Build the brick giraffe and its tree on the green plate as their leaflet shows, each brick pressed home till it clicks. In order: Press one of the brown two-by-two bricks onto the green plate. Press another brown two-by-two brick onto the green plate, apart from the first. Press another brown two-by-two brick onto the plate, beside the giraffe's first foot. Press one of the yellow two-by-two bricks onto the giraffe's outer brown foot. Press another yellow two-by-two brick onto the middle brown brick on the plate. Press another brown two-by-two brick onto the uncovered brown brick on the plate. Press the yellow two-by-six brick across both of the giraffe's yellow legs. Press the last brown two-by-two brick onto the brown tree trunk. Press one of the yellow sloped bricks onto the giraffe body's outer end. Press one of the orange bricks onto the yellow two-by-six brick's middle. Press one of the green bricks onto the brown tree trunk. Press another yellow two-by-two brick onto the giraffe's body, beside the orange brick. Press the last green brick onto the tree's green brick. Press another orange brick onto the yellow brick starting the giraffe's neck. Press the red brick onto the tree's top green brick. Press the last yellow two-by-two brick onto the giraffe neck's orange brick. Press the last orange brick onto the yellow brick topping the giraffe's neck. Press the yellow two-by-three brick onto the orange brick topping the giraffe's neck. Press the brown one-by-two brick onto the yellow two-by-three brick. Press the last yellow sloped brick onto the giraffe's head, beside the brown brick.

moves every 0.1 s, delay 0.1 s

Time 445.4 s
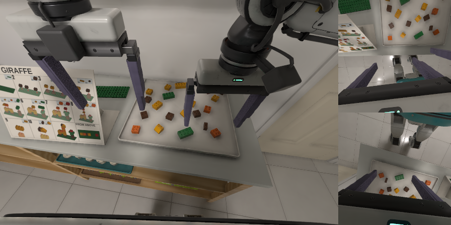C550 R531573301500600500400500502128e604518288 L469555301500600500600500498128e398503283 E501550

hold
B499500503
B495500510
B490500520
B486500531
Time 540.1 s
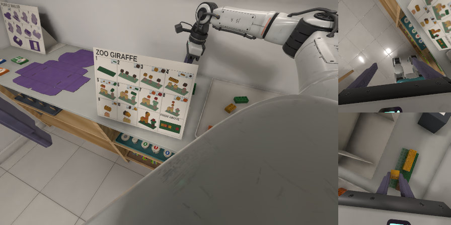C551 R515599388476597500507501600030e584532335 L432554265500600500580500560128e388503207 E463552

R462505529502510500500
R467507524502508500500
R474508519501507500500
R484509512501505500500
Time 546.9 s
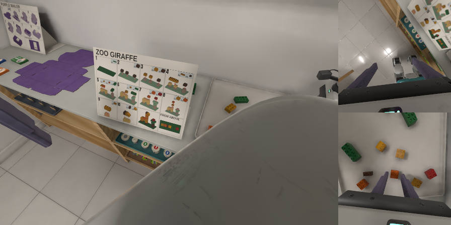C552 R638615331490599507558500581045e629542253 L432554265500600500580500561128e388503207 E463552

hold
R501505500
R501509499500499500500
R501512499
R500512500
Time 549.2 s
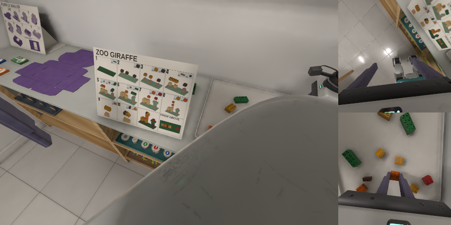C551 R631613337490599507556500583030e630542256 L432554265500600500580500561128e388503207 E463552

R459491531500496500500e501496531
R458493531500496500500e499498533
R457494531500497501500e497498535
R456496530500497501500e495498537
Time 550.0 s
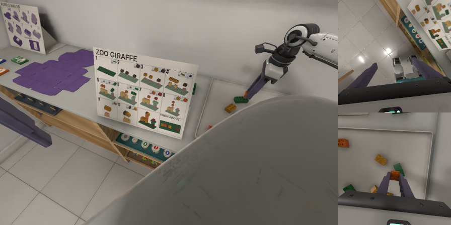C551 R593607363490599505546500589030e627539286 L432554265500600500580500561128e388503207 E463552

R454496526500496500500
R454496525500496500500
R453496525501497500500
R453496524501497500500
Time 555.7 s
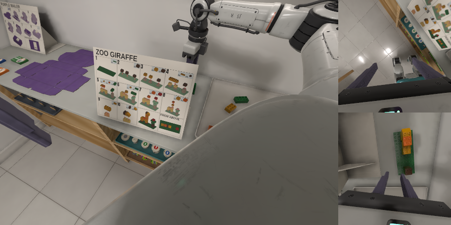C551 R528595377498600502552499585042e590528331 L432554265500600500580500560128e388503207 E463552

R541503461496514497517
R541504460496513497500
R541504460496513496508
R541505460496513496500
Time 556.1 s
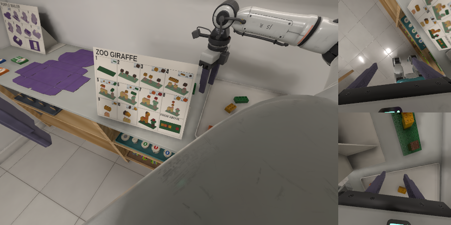C551 R545596360502600498568500573066e607533319 L432554265500600500580500560128e388503207 E463552

R540506460495514497504
R540507460495514497500e525514461
R540508460495513497500e524514458
R539508460495513498500e521514454
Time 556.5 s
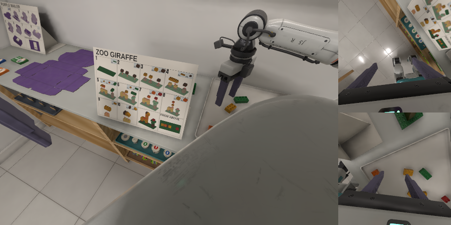C551 R565599340506599491583500555078e622540298 L432554265500600500580500560128e388503207 E463552

R540509460495513497500e520504450
R539510461496513498500e516488449
R539511461495513498500e513481448
R538511462495513498500e508484450
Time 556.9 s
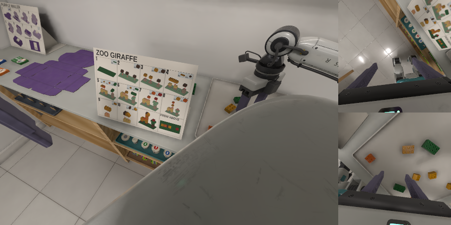C551 R580603325506599485592501540078e628539281 L432554265500600500580500561128e388503207 E463552

R536513464496512498500e505490451
R531514468497510498500e501496459
R525514475497508499500e499498468
R517514484498505500500e498499482
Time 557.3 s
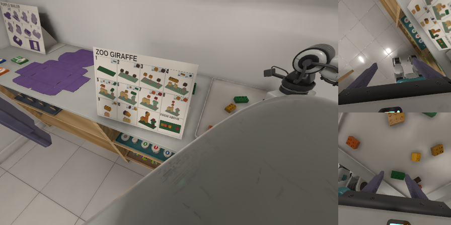C551 R595608310505598479597500523078e630534260 L432554265500600500580500560128e388503207 E463552

R509513491499503499500e500500490
R504509496
R501505499
R500503500499500500500
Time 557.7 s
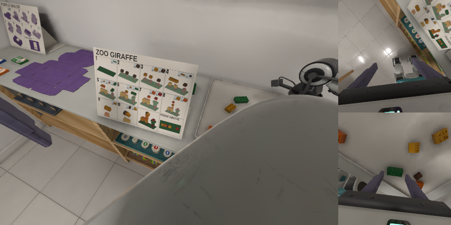C552 R600614305504597476598500518078e630534254 L432554265500600500580500560128e388503207 E463552

hold
R500500500
hold
hold
hold
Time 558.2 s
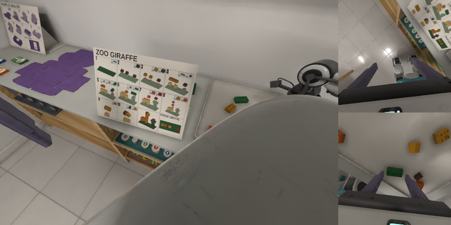C551 R600614305504597476598500518078e630534255 L432554265500600500580500560128e388503207 E463552

R500504498
R500509497
R500512498
R500512499
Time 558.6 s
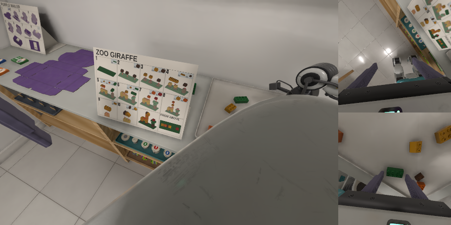C551 R600617304504597476598500518078e630534255 L432554265500600500580500560128e388503207 E463552

R500510500
R500506500
hold
hold
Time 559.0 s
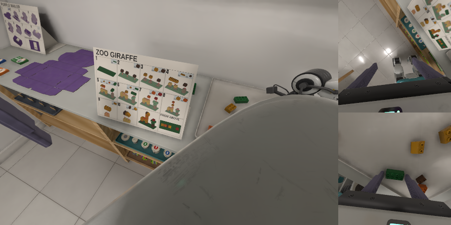C552 R600621304504597475598500518078e630535256 L432554265500600500580500560128e388503207 E463552

R500500500501500500474
hold
hold
hold
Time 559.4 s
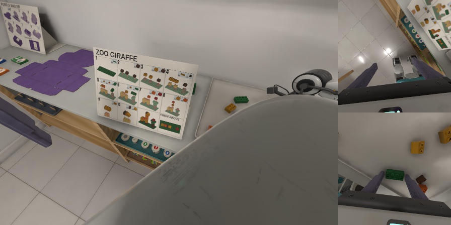C551 R600621304504597476598500518078e630535255 L432554265500600500580500560128e388503207 E463552

hold
hold
R500499501
R498494503500499500500e500503502
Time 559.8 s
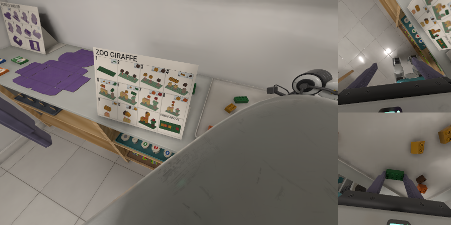C551 R600621304504597476598500518062e630535255 L432554265500600500580500560128e388503207 E463552

R495489507500497500500e501503506
R487486517500494500500e502502521
R479486527499490500500e502502539
R473487535499487500500e499501553
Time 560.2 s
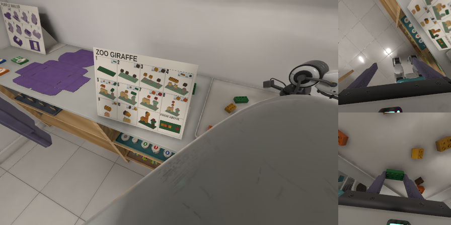C551 R596616309506597477597500524062e630536259 L432554265500600500580500560128e388503207 E463552

R470490540500485500500e494502558
R468491543500485500500e490501559
R467492543500485500500e484500559
R467493543501484500500e479501555
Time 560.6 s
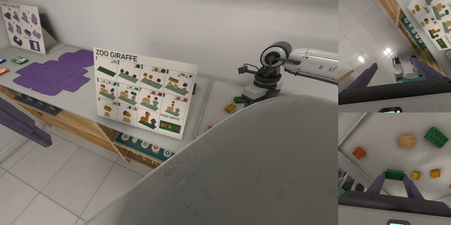C551 R583611327511597478589500545062e628536284 L432554265500600500580500560128e388502207 E463552

R468492543501484501500
R468492543500484501500
R467493543500485500500
R467493543501485500500
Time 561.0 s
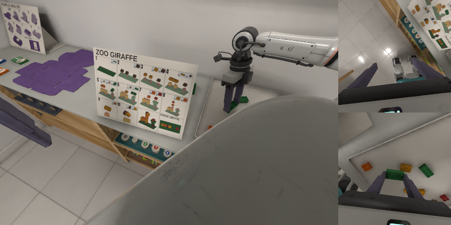C551 R569608346516597480576501565062e617535307 L432554265500600500580500560128e388503207 E463552

R468493543501484500500
R468493543501484500500
R468493543501484500500
R468493543501484500500e459493527 Le500500500
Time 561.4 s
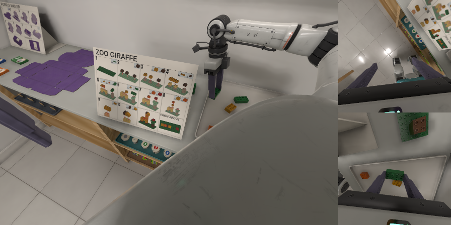C552 R554604364520597484559501581062e601534325 L432554265500600500580500560128e388503207 E463552

R468493544502485501500
R469493544502485501500
R470495541501485500500
R474499536501487500500
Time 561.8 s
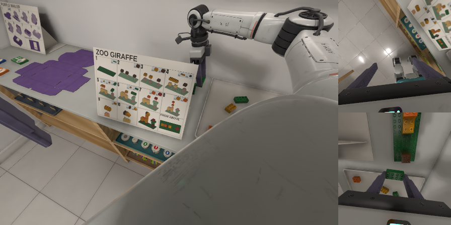C551 R540601383522597490538501592062e581532336 L432554265500600500580500560128e388502207 E463552

R480503529501490500500
R488506519501493500500
R494508511502496500500
hold
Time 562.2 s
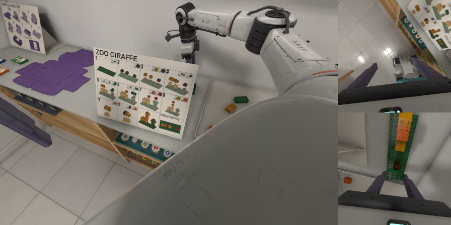C552 R532603393523597493526501597062e565533340 L432554265500600500580500560128e388502207 E463552

R501502501
R501500501500500500500
hold
hold
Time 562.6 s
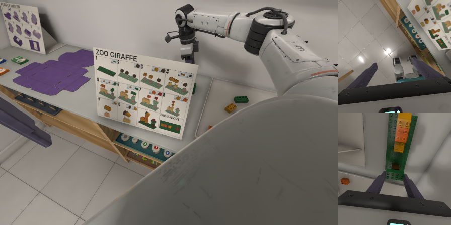C551 R532604394523597494525500597062e564533341 L432554265500600500580500560128e388503207 E463552

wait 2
R500501500
R501502499
R501503499
R501505500
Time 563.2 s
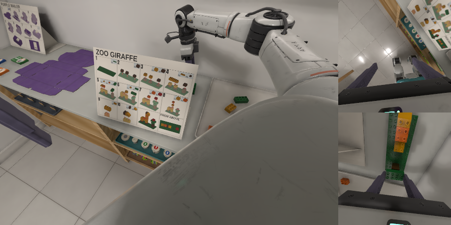C552 R532604394524597494525500597062e564533340 L432554265500600500580500560128e388503207 E463552

R500507500
R500509500
R500512500
R500513500
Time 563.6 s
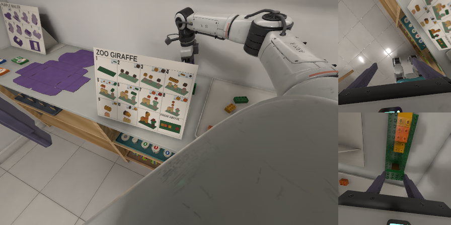C551 R532606394524597494525500597062e564534341 L432554265500600500580500560128e388503207 E463552

R500513500
hold
hold
R500508500
R500504500499500500512
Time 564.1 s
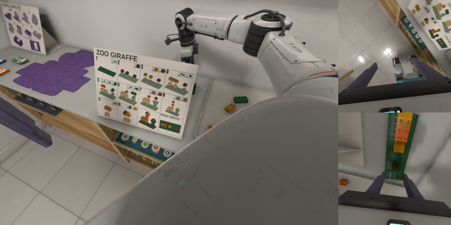C551 R532606395524597494525500597062e564534341 L432554265500600500580500560128e388503207 E463552

R500503500
hold
hold
R500498500
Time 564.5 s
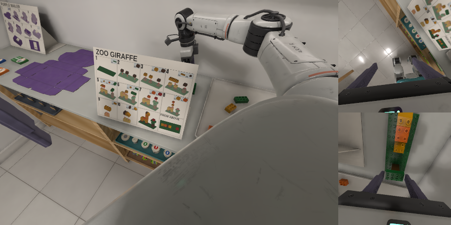C552 R532607394524597494525500597074e564534340 L432554265500600500580500560128e388503207 E463552

R501492499
R503486498500501501500
R512482493501502502500
R523482487501503502500
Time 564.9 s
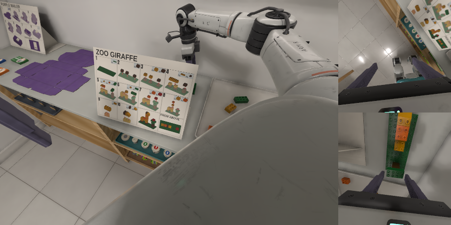C552 R533602393523597494526500597074e565533340 L432554265500600500580500560128e388502207 E463552

R535489482501505502500
R541497478500506503497
R544503476500507503500
R544505475500507503500
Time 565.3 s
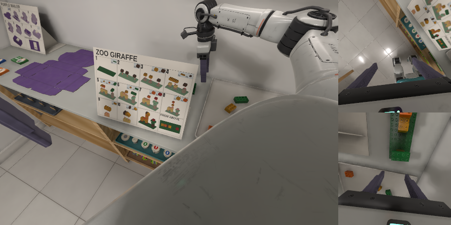C552 R549599385519598494533500594074e584532335 L432554265500600500580500560128e388503207 E463552

R544506476500506503500
R544507476501506503485
R544507476501507503500
R544507476501507503492
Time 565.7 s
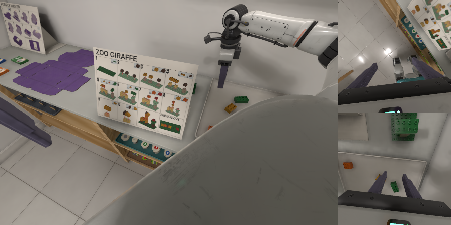C552 R568601374513599495542499591056e605534322 L432554265500600500580500560128e388503207 E463552

R544507476501506503500
R544507476501506503500e528506460 Le500500500
R545506476501506503500e524507460
R544507476501506503500e521507458
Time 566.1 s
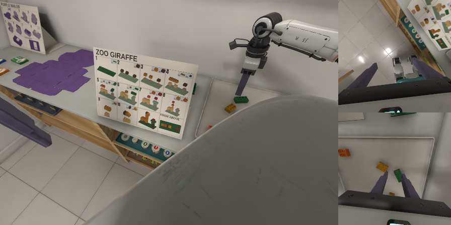C551 R588604364508600496551500586048e619536304 L432554265500600500580500560128e388503207 E463552

R544507476501507503500e517506460
R544507476501507503497e514505460
R544507477502506502500e511504461
R541508478502506502500e508504464
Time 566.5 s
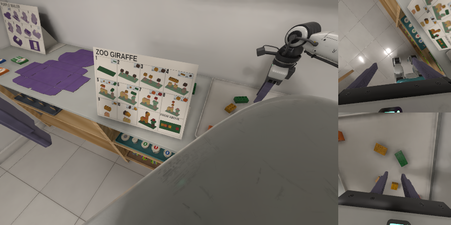C552 R607607354503600497559500581048e627538286 L432554265500600500580500560128e388503207 E463552

R535510482501505502500e505504471
R528511485501504501500e503502478
R518511491e501503488
R510510495500501500500
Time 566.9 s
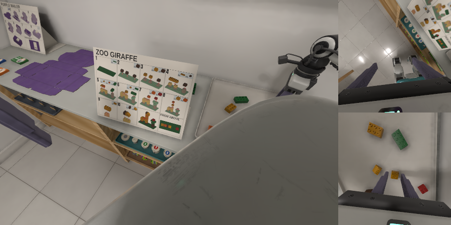C552 R621612346500600500564500577045e630540272 L432554265500600500580500560128e388503207 E463552

R504509498500501500500
R501506499
hold
hold
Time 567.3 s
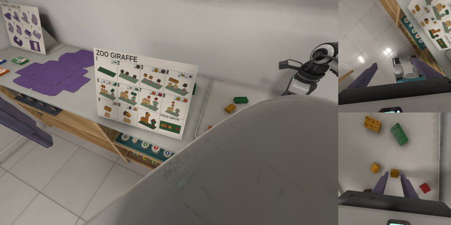C552 R623616345500600500565500576045e630542271 L432555265500600500580500561128e388503207 E463552

hold
R500505500
R500509499
R500512500
R500513500
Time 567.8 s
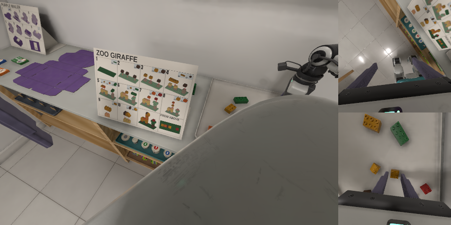C551 R623618345500600500565500576045e630542271 L432555265500600500580500561128e388503207 E463552

R500510500
R500505500
R500502500
hold
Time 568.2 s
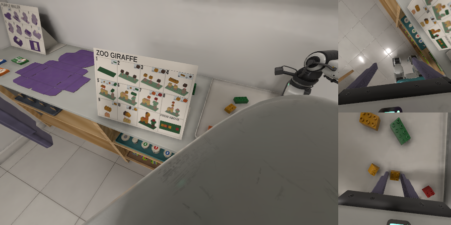C552 R623622345500600500565500576045e630542271 L432555265500600500580500560128e388503207 E463552

hold
R500500500500500500475
hold
hold
hold
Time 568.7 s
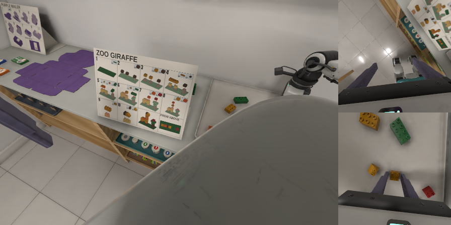C551 R623622345500600500565500576037e630542271 L432555265500600500580500560128e388503207 E463552

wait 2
R500499500
R498494501
R494489503500499500500
R484484508500498500500e499501508
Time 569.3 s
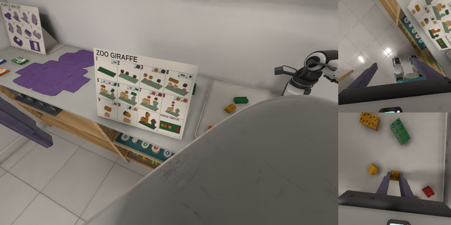C552 R622621345500600500565500576030e630542271 L432555265500600500580500560128e388503207 E463552

R473481513500497500500
R464480518500496500500
R459482520500495500500
R456483521500495500500e493497532
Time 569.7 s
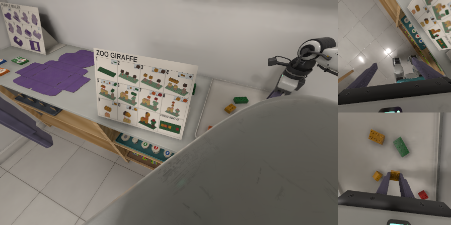C551 R612613351500600500562500579030e629541277 L432555265500600500580500560128e388503207 E463552

R455485522500495500500e491499533
R454487522500495501500e488498536
R454488523500494501500
R454489522500494500500
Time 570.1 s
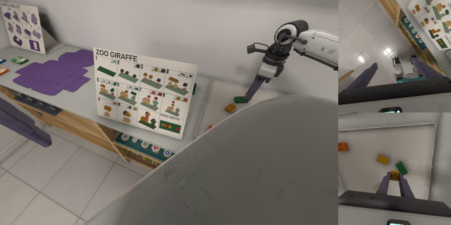C552 R592606360500600500555500583030e625539292 L432554265500600500580500560128e388502207 E463552

R454489522500495500500
R454490522500495500500
R454491523500495501500
R454492523501495501500
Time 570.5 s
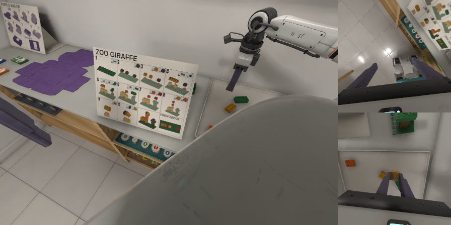C551 R572601370501600499548500588030e616535309 L432554265500600500580500560128e388502207 E463552

R454493523501494500500
R453493523501494500500e465491531
R453494523501495500500e463490529
R453495523501495501500
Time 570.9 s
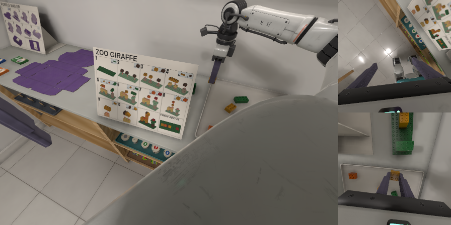C552 R552598379501600499541501591030e602533324 L432554265500600500580500560128e388503207 E463552

R454497523500495501500
R454498523500494500500
R454500522501494500500
R455503522501495500500
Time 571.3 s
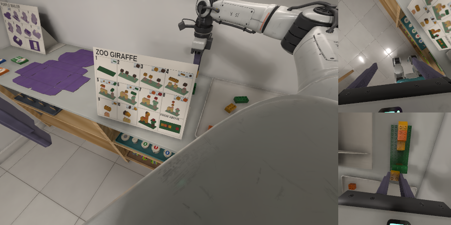C552 R531596389500600498533501594030e582530335 L432554265500600500580500560128e388502207 E463552

R458507521501495500500
R466512517501496500500
R476516513502497500500
R487516508
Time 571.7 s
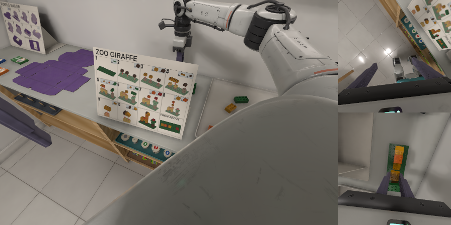C552 R512600398501600499526501597030e558532341 L432554265500600500580500560128e388502207 E463552

R495513503
R500507501
hold
hold
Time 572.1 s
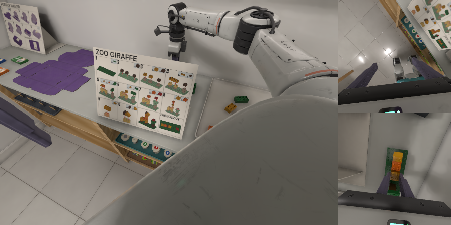C552 R510604400501600500525500597030e557533341 L432554265500600500580500560128e388502207 E463552

R500500500
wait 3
R498501500499500501500
R497501501
R497501501
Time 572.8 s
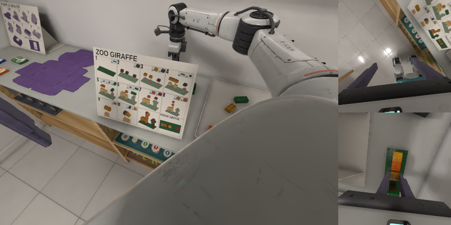C551 R509605400500600499525501597030e556533341 L432554265500600500580500560128e388503207 E463552

R498501500
R499503500
R500505500
R500507500
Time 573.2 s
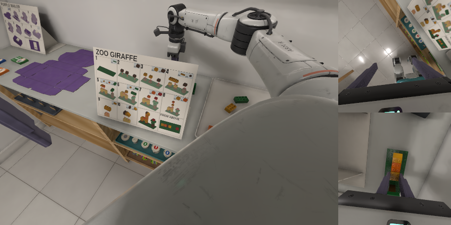C551 R509605400500600499525501597030e555534341 L432554265500600500580500560128e388503207 E463552

R500509500
R500513500
R500514500
R500514500
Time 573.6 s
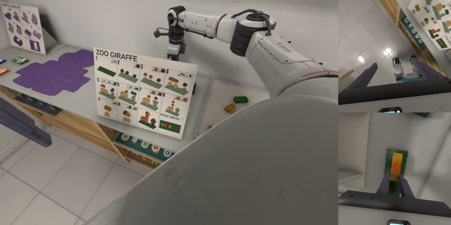C551 R508607401500600500525500597030e555535342 L432554265500600500580500560128e388503207 E463552

hold
hold
R500508500
R500504500500499500512
R500503500
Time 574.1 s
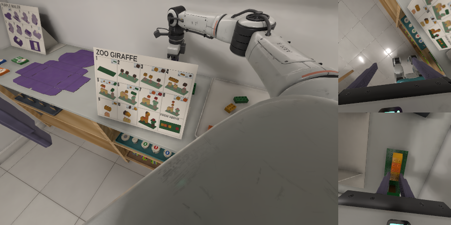C551 R509606400500600500525500597030e555534342 L432554265500600500580500560128e388503207 E463552

hold
hold
R500502500
hold
